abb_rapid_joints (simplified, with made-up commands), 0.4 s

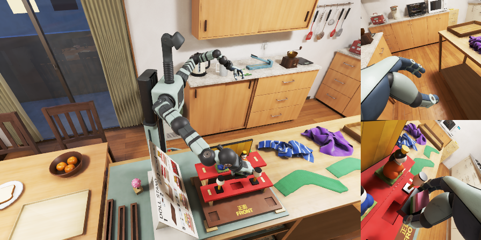R joints 121 48 -4 29 -52 -67 -16, 556 -514 217, -6 13 -99, 92 40 0, 54, tips 12 7 104, 20 73 106, 5 73 105, -9 37 47. L joints 154 82 51 107 62 4 -15, 522 399 263, 39 -51 -77, -79 -61 0, 50, tips 13 -8 105, 20 -71 106, 6 -71 106, -8 -34 55. Torso joints 671. Base. Camera 451 -1077 942, -23 75 -62, 96 27 -3
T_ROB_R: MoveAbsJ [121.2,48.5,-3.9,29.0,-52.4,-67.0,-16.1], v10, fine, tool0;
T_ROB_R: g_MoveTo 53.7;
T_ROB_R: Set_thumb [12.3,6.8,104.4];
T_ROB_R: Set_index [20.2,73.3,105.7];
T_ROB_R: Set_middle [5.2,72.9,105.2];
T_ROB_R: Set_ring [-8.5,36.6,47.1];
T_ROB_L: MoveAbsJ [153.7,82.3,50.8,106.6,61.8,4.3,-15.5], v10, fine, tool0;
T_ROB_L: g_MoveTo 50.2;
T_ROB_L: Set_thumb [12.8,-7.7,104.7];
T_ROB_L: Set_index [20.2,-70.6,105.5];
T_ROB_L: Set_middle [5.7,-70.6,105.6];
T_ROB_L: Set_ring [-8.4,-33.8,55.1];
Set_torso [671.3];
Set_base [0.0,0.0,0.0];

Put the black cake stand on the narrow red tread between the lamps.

T_ROB_R: MoveAbsJ [110.6,49.9,2.8,29.2,-48.9,-63.6,-27.2], v200, fine, tool0;
T_ROB_R: g_MoveTo 38.8;
T_ROB_R: Set_thumb [12.3,17.9,103.6];
T_ROB_R: Set_index [19.6,69.7,105.9];
T_ROB_R: Set_middle [5.0,65.6,104.3];
T_ROB_R: Set_ring [-8.5,36.7,47.1];
T_ROB_L: MoveAbsJ [153.7,82.4,50.8,106.6,61.8,4.3,-15.5], v10, fine, tool0;
T_ROB_L: g_MoveTo 50.6;
T_ROB_L: Set_thumb [13.0,-8.0,104.7];
T_ROB_L: Set_index [20.1,-70.7,105.5];
T_ROB_L: Set_middle [5.6,-70.8,105.7];
T_ROB_L: Set_ring [-8.4,-33.7,55.1];
Set_base [0.0,0.1,0.0];
